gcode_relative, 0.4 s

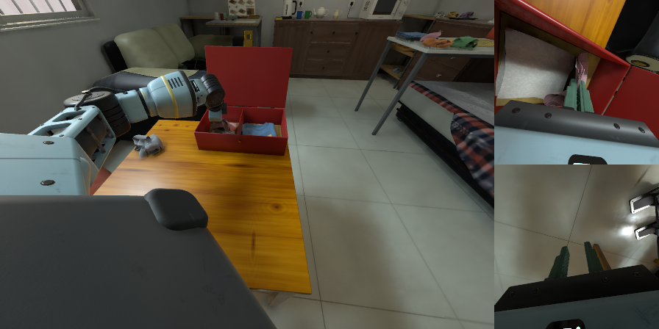R 427 -269 486, 2 7 -100, -96 27 0, 30. L 588 662 627, 28 45 -85, 51 68 53, 3. Base. Head 50 45. Camera 259 62 1015, 45 54 -71, 77 -64 0

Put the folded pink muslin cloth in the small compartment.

T2 G91 G1 X-6.6 Y-5.7 Z-2.6 A-0.4 B0.0 C0.0 S0.6
